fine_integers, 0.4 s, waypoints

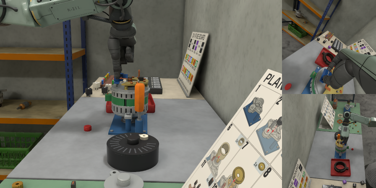R 571 -159 177, 0 -2 -100, 49 87 -1, 7, tips 21 37 148, 21 73 150, 8 54 76, -13 52 68. Base. Camera 238 -950 323, 45 86 -25, 89 -46 2
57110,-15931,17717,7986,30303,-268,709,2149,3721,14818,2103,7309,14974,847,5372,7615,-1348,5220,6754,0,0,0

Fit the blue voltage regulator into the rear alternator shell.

57116,-15939,17406,7999,30296,-274,0,2249,6021,14018,2470,5014,14082,846,5295,7692,-1347,5228,6757,9,1,2
